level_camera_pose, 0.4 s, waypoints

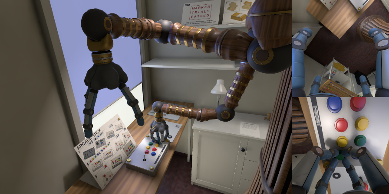R 47 804 1037, 0 100 0, -26 0 96, 20, tips 0 -20 178, 19 0 178, 0 20 177, -20 -1 177. L -134 273 506, 0 100 0, 47 0 88, 195, tips 0 110 179, 110 0 179, 0 -110 179, -110 0 179. Base. Camera 1722, -3 39 92, 100 7 0
R512701509500600500474500596020t500500500i500500500m500500500r500500500 L467568377500600500547500588195t500500500i500500500m500500500r500500500 B500500500

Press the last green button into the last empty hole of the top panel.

R512700509500600500474500596006t500506497i495499498m500493496r507499496 L467568376500600500547500588195
